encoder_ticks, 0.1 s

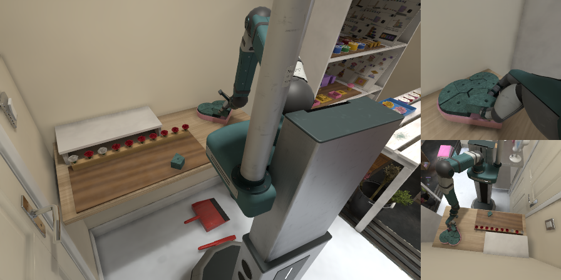R joints 17 64 105 -40 52, 644 -138 85, 51 34 -79, 56 -83 0, 17, tips 14 23 124, 15 67 125, 7 43 71. Torso joints 833. Base. Camera -331 417 734, 70 -36 -61, -41 -91 6
2238,2775,3247,1591,2641,17,14,23,124,15,67,125,7,43,71,833,0,0,2048

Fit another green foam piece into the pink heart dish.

2236,2791,3231,1598,2646,13,14,26,124,15,65,125,7,43,71,833,0,0,2048
